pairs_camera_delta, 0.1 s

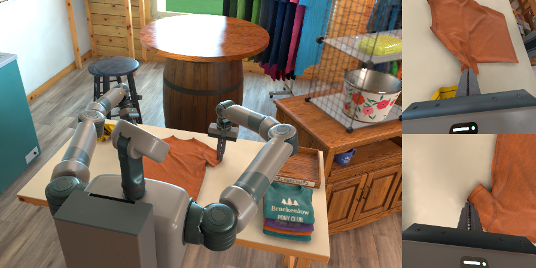R 88 108 1712, -7 82 56, -97 -19 15, 3. L -297 34 1786, 37 93 -1, -19 6 -98, 3. Base. Camera 1045, 2 -83 -55

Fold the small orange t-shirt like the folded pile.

R: position x=-3 y=+2 z=+2 rotation rx=-0.2 ry=+0.0 rz=+0.0 grip=-3 | L: position x=+0 y=+0 z=+0 rotation rx=-0.1 ry=+0.0 rz=+0.0 grip=-2 | base forward=+0 left=+0 turn_left=+0.0
